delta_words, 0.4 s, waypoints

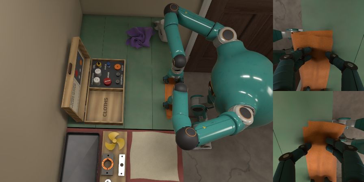R 270 1347 715, 0 100 0, 100 0 -2, 37, tips 0 -27 145, 12 27 147, -12 27 147. L 262 1348 552, 1 100 0, -100 1 2, 36, tips 0 27 146, 12 -27 147, -12 -26 146. Base. Camera 2126, 4 90 44, 100 -4 0

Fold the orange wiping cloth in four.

R left 33 down 1 away 1 tipaway 0 close 3t500503499i500497499m500497499 L left 33 down 1 away 1 tipaway 0 open 1t500501500i500499500m500500500 B501500500
